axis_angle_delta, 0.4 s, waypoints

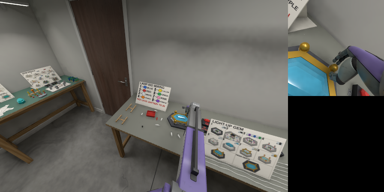R 684 -470 941, 0 0 -100, 86 -50 0, 32, tips 15 24 122, 24 71 123, 6 71 123, -9 31 78, -18 32 70. Base. Camera 42 151 1703, 80 -17 -57, -21 -98 0

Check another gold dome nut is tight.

rotation: 0.01 0.03 -1.00 18.3; gripper: 0.4; thumb: 0.1 1.2 -0.3; index: -0.1 -0.7 -0.1; middle: 0.0 -0.8 -0.2; ring: 0.0 0.0 -0.2; little: 0.0 0.0 0.0
base: 0.0 0.0 0.0
